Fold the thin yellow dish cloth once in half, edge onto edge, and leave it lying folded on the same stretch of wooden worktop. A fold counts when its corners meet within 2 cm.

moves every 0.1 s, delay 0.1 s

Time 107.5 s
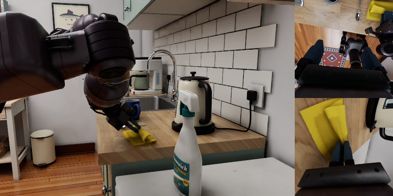C509 R488563455568569525565428525007e479495367 L458506498500600500523500403094e387475547

R500502501495501516540
R501503501494501519540
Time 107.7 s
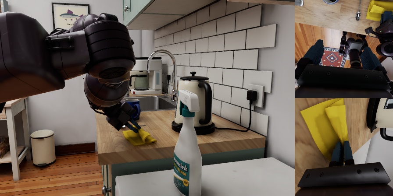C509 R488563455565572525567431526007e480495367 L458507498500600500523500403094e387475547

R500505500494500518540
R500505500493500518540e500501501
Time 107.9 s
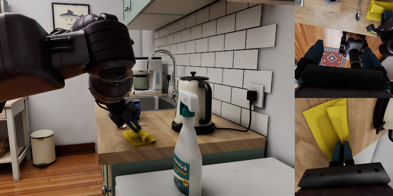C509 R489564456554581520576442528011e480495366 L458506498500600500523500403094e387475547

R500505500493500518529e500502503
R500505500494500518500
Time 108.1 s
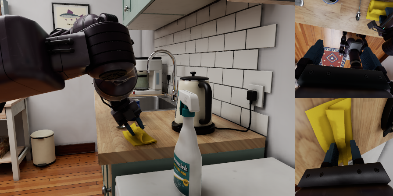C509 R489565455543589516583454531039e480495366 L458507498500600500523500403094e387475547

R500507500494500518500
R500506500494500518500
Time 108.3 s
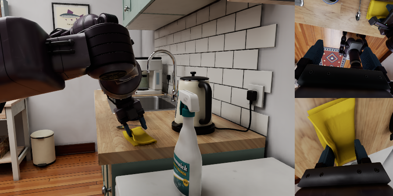C509 R489566455531594512588467533054e480496367 L458507498500600500523500403094e387475547

R498506500494500518500
R495504499494500516500
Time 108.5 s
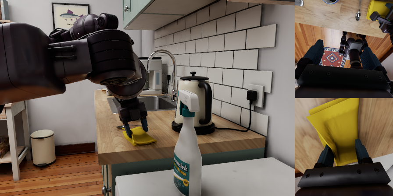C509 R489567455519598507592480534054e480499368 L458507498500600500523500403094e387475547

R493504497495500514500
R491501497497500508500
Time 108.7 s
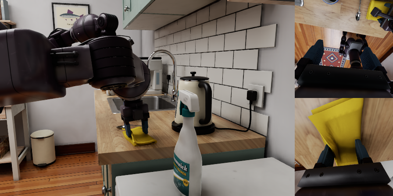C509 R488568455506600503594493535054e480502369 L458506498500600500523500403094e387475547

R491499496
R489494496
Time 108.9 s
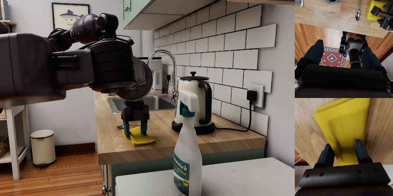C509 R486569455499600500594501535054e480503370 L458507498500600500523500403094e387475547

R488490496
R486485495
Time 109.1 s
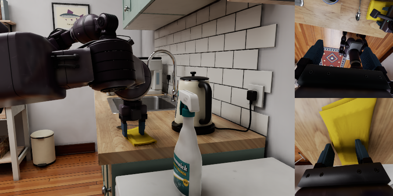C509 R484568454499600500594501535054e480502369 L458506498500600500523500403094e387475547

R486479495
R487469495
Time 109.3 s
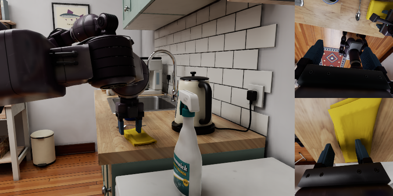C509 R481565453500600500594500535054e480500367 L458506498500600500523499403094e387475547

R489461496e497475493
R492457497e496473494
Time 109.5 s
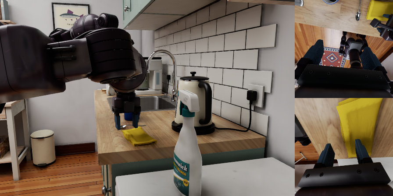C509 R478559452500600500594500535054e480496366 L458507498500600500523500403094e387475547

R495459499e495477496
R498474499
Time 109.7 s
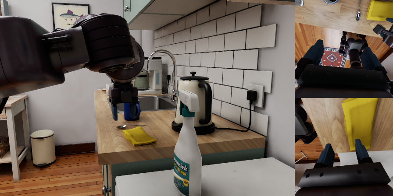C509 R476549451500600500594500535054e479490364 L458506498500600500523500403094e387475547

R500490500
hold
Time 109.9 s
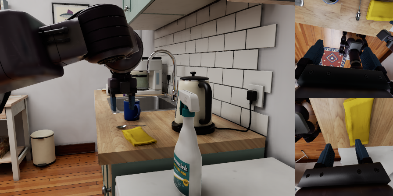C509 R476543451500600500594500535054e478487364 L458506498500600500523499403094e387475547

hold
hold
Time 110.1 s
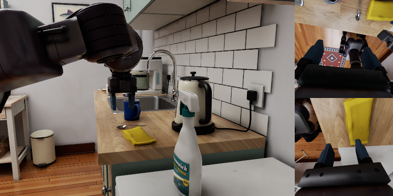C509 R476543451500600500594500535054e478487364 L458507498500600500523500403094e387475547

hold
R499499500
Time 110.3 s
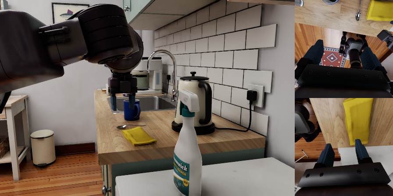C509 R476543451499600500594501535054e478487364 L458507498500600500523500403094e387475547

R500500500
hold
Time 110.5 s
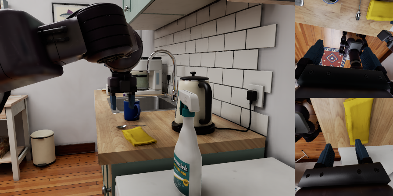C509 R476543451500600500594500535054e478487364 L458506498500600500523500403094e387475547

hold
hold
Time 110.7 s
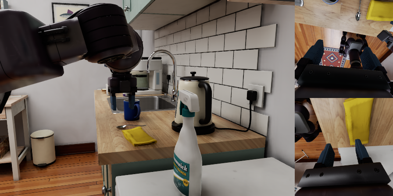C509 R476543451500600500594501535054e478487364 L458507498500600500523500403094e387475547

hold
hold
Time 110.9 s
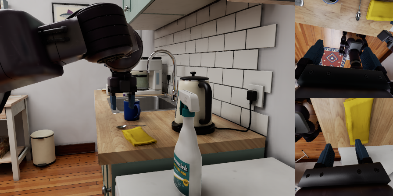C509 R476542451500600500594500535054e478487364 L458506498500600500523500403094e387475547

hold
hold
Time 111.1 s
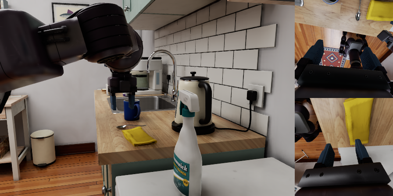C509 R476543451500600500594500535054e478487364 L458507498500600500523500403094e387475547

hold
hold
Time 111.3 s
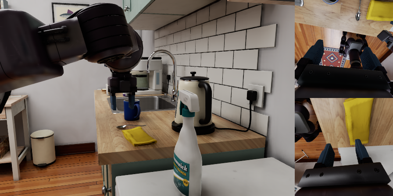C509 R476543451500600500594500535054e478487364 L458506498500600500523500403094e387475547

hold
hold
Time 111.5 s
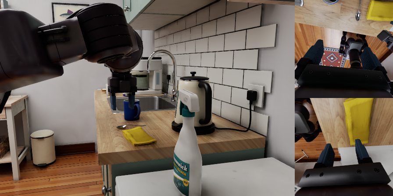C509 R476543451500600500594500535054e478487364 L458506498500600500523500403094e387475547

done
